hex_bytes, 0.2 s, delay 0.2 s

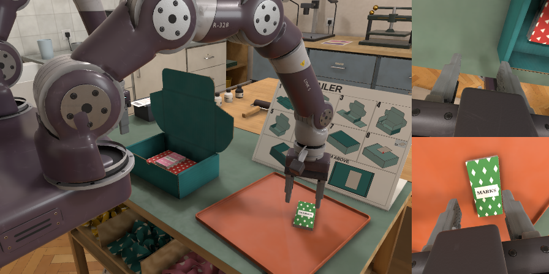R 229 469 666, 1 100 0, 93 0 -36, 59. L -285 395 962, -1 100 -1, 73 0 -68, 52. Base. Camera 524, -1 41 91, 100 2 0

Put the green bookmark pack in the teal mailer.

7FA8007FC8008008005F5800800800800800800738800800800
